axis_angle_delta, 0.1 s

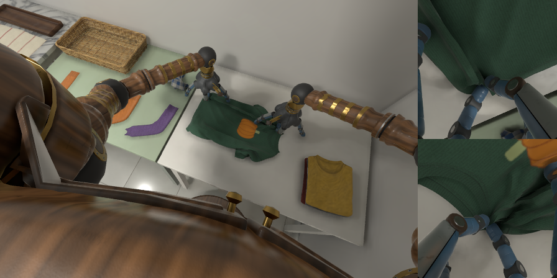R 655 -137 19, 0 0 -100, 100 7 0, 0, tips 0 -9 179, 116 0 177, 0 11 178, -124 0 174. L 695 276 20, 0 0 -100, -98 -21 0, 0, tips 0 8 180, 116 0 177, 0 -11 179, -116 0 177. Base. Camera 92 23 916, 38 15 -91, 37 -93 0

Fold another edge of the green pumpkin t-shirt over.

right position: 0.0 0.0 -0.4; gripper: 0.0; thumb: 0.0 2.4 -1.6; index: 0.0 0.0 0.0; middle: 0.0 -3.4 -2.5; ring: -0.5 0.0 -0.4
left position: 0.0 0.0 -0.3; thumb: 0.0 -2.7 -1.9; index: 0.0 0.0 0.0; middle: 0.0 3.5 -2.7; ring: 0.0 0.0 0.0
base: 0.0 0.0 0.0
